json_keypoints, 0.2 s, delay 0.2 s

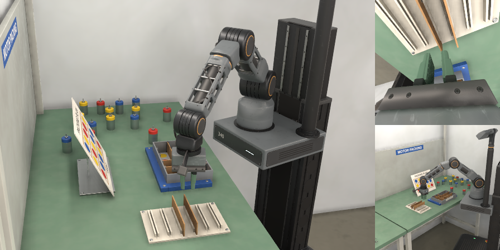R 535 256 95, -1 0 -100, 85 -53 0, 18. Base. Camera 1177 1202 770, -51 -76 -40, -84 54 3
{"arm": {"points": [536.0, 256.4, 214.5, 519.3, 266.0, 94.6, 551.4, 246.1, 94.5]}, "base": [0.0, 0.0, 0.000]}

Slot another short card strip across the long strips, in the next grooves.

{"arm": {"points": [553.3, 288.7, 193.6, 535.3, 294.4, 73.6, 571.1, 282.3, 73.6]}}
